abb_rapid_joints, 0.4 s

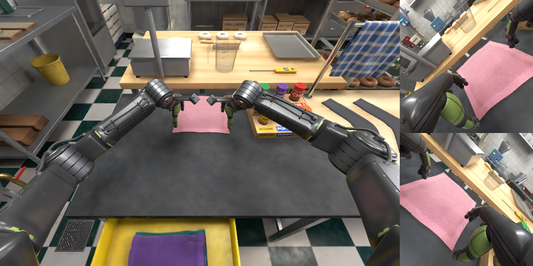R joints 65 29 -70 86 40 -70 50, 604 -113 911, 1 -1 -100, 99 11 0, 81, tips 15 -1 124, 24 95 126, 7 95 125, -10 40 66, -21 39 60. L joints 56 21 -55 83 31 -75 41, 611 91 913, 1 0 -100, -99 12 -1, 82, tips 15 2 124, 24 -95 125, 7 -95 125, -10 -40 66, -21 -39 60. Torso joints 445. Base. Head 0 50. Camera 102 0 1410, 64 0 -77, 0 -100 0
T_ROB_R: MoveAbsJ [64.9,29.1,-69.9,86.0,39.7,-69.9,49.6], vmax, fine, tool0;
T_ROB_R: g_MoveTo 81.4;
T_ROB_R: Set_thumb [15.1,-1.4,124.4];
T_ROB_R: Set_index [23.6,95.0,125.8];
T_ROB_R: Set_middle [6.7,94.9,125.4];
T_ROB_R: Set_ring [-9.9,40.1,65.8];
T_ROB_R: Set_little [-21.5,38.9,59.8];
T_ROB_L: MoveAbsJ [56.5,21.2,-55.1,83.1,30.8,-75.4,40.6], vmax, fine, tool0;
T_ROB_L: g_MoveTo 81.8;
T_ROB_L: Set_thumb [15.0,2.0,124.1];
T_ROB_L: Set_index [23.9,-94.9,125.3];
T_ROB_L: Set_middle [6.6,-94.8,125.1];
T_ROB_L: Set_ring [-10.2,-40.0,66.0];
T_ROB_L: Set_little [-21.0,-38.8,59.7];
Set_torso [445.5];
Set_base [0.0,0.0,0.0];
Set_head [0.0,49.9];

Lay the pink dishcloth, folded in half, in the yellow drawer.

T_ROB_R: MoveAbsJ [68.3,20.4,-68.6,65.1,42.8,-62.5,39.0], vmax, fine, tool0;
T_ROB_R: g_MoveTo 81.0;
T_ROB_R: Set_thumb [15.1,-0.7,124.4];
T_ROB_R: Set_index [23.6,94.3,125.8];
T_ROB_R: Set_middle [6.6,95.1,125.4];
T_ROB_R: Set_ring [-9.9,40.0,65.4];
T_ROB_R: Set_little [-21.3,39.3,60.0];
T_ROB_L: MoveAbsJ [62.7,13.0,-54.2,60.9,32.8,-66.2,31.7], vmax, fine, tool0;
T_ROB_L: g_MoveTo 82.2;
T_ROB_L: Set_thumb [15.1,2.2,124.2];
T_ROB_L: Set_index [23.8,-94.4,125.2];
T_ROB_L: Set_middle [6.5,-94.3,125.1];
T_ROB_L: Set_ring [-10.3,-40.0,65.8];
T_ROB_L: Set_little [-20.7,-38.7,59.7];
